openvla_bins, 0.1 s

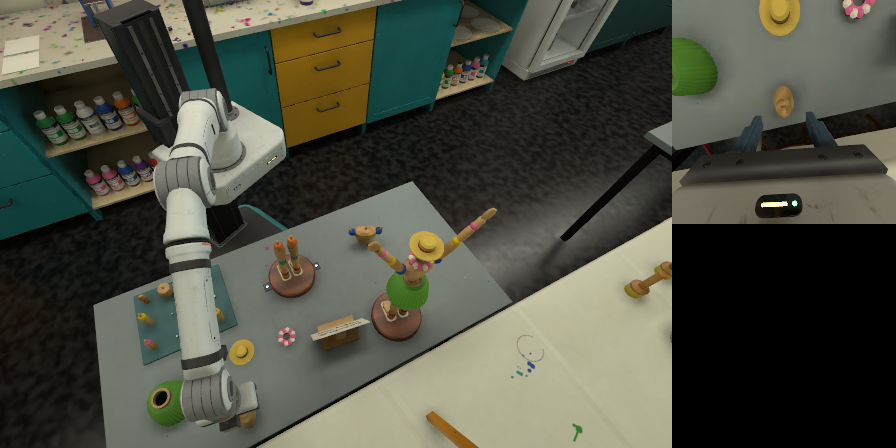R -212 405 741, -1 57 82, 96 -24 18, 62. Base. Camera 1662, 1 -57 -82

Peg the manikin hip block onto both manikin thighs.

128 131 132 129 128 128 144 128 128 128
